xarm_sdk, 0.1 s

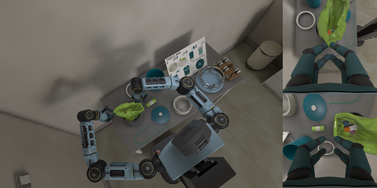R 485 50 308, 0 0 -100, 0 100 0, 20, tips 19 -18 131, 19 18 131, -19 19 131, -19 -18 131. L 484 280 322, 0 -50 -87, -100 0 0, 0, tips 18 6 133, 19 -9 133, -19 -5 132, -19 4 132. Base. Camera 91 176 1313, 38 -14 -91, -52 -85 -9
right.set_servo_cartesian([484.7, 49.7, 307.8, -179.8, -0.1, -179.9])
right.set_gripper_position(154)
right.move_thumb(18.5, -18.2, 131.4)
right.move_index(18.6, 18.3, 131.1)
right.move_middle(-18.6, 18.5, 131.0)
right.move_ring(-18.6, -18.2, 131.1)
left.set_servo_cartesian([484.2, 280.1, 322.3, 179.7, -30.0, -89.7])
left.set_gripper_position(0)
left.move_thumb(18.4, 6.0, 132.6)
left.move_index(18.6, -9.1, 133.2)
left.move_middle(-18.6, -4.7, 131.9)
left.move_ring(-18.6, 4.4, 131.8)
base.move(0.0, 0.0, 0.0)

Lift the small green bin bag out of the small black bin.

right.set_gripper_position(151)
right.move_thumb(18.5, -18.5, 130.9)
right.move_index(18.6, 18.5, 131.2)
right.move_middle(-18.6, 18.4, 131.1)
right.move_ring(-18.6, -18.5, 131.3)
left.move_thumb(18.3, -26.6, 109.8)
left.move_index(18.6, 36.1, 96.1)
left.move_middle(-18.6, 35.3, 97.9)
left.move_ring(-18.6, -35.3, 97.0)
base.move(0.0, 0.1, 0.0)
